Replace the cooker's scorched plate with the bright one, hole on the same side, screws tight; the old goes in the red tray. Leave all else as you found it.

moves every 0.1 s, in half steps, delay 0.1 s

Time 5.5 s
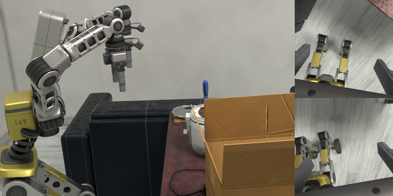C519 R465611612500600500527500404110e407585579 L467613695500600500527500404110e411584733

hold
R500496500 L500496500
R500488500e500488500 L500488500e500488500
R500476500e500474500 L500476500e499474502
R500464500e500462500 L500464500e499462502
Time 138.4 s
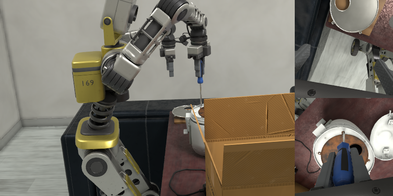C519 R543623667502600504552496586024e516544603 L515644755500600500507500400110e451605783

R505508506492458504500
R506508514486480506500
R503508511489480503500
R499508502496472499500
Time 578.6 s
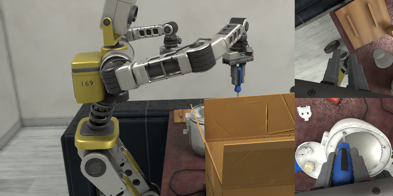C519 R576624638498600499411498454024e535581581 L518643754499600500572500431015e453599783

R493512496502544494500
R485512495504566487500
R489512496503574490500
R498512499500574500500
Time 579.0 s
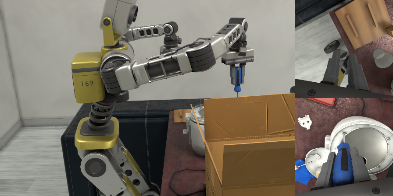C519 R575624638502600500402502481024e534580578 L518643754499600500572500431015e453599783

R504512501499572504500
R501512503499572502500
R500512500500574500500
R500512500500572500500
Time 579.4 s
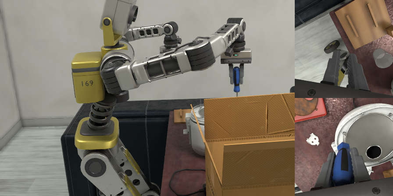C519 R575624638502600499408503538024e534579579 L518643754499600500572500431015e453599783

R502512501500548500500
hold
hold
hold
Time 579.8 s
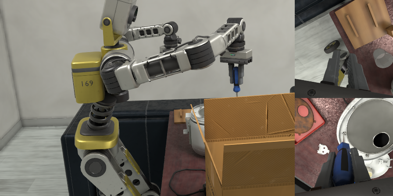C519 R575624638502600498421503561024e534579580 L518643754499600500572500431015e453599783

R503504499499472502500
R503498499499442502500
R501496498499428502500
R500496500500426500500
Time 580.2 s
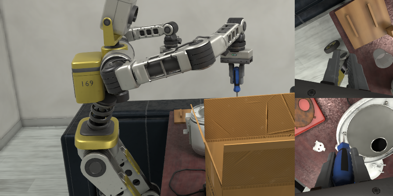C519 R575624638501600498407502537024e534580580 L518643754499600500572500431015e453599783

R501498498500426500500
R501500496502426501500
R501500496502426501500e500502494
R501500498502424501500
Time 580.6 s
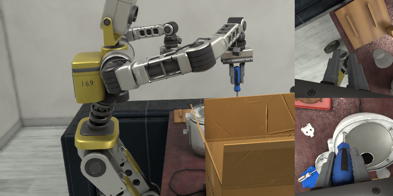C519 R575624638502600500402502483024e534581578 L518643754499600500572500431015e453599783

R501500498502424501500
R501502498502426501500
R501500496501426498500
R501500498501426498500
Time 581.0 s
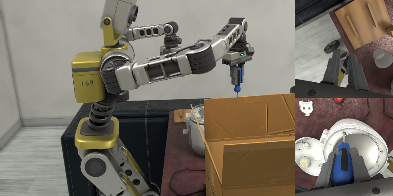C519 R575624637501600502421502438024e535582578 L518643754499600500572500431015e453599783

R500500500501426498500
R500500500501424498500
R500500500501424498500
R500502500501430498500
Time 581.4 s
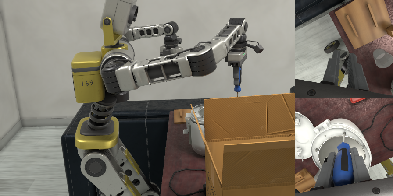C519 R575624637501600503466503406024e535584577 L518643754499600500572500431015e453599783

R500504500499458497500
R500506500498484499500
R500508500
R500510500
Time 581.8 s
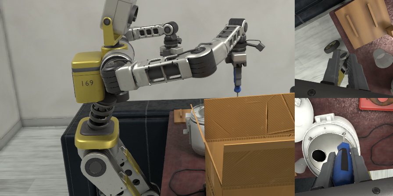C519 R575624637501600503499503400024e535585577 L518643754499600500572500431015e453599783

R500512500
hold
hold
R500512500501512503500
R502512501499522502500
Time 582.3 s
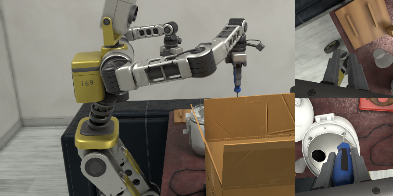C519 R575624637502600503499503400024e535585577 L518643754499600500572500431015e453599783

R504512508492518504500
R506512514487512507500
R505512512490532505500
R501512503497558501500
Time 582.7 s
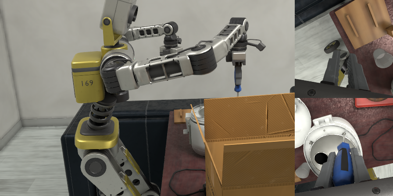C519 R576624639499600497485497401024e536584581 L518643754499600500572500431015e453599783

R496512492508572496500e492496472
R492512485513576493500e489500455
R495512490508578496500e491502468
R499512497502580501500
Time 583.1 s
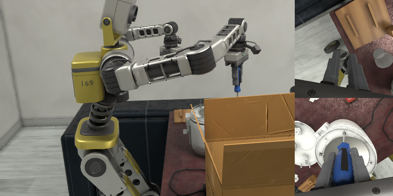C519 R575624637502600503439503421024e535582578 L518643754499600500572500431015e453599783

R499512502497580501500
R499512502497574501500
R500512500499548502500
hold
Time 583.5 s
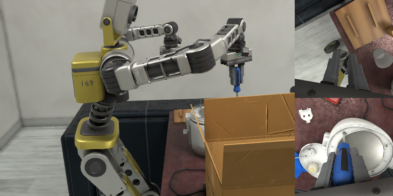C519 R575624638503600501407503463024e534581578 L518643754499600500572500431015e453599783

hold
hold
R500512500500534500500
R500512500500568500500
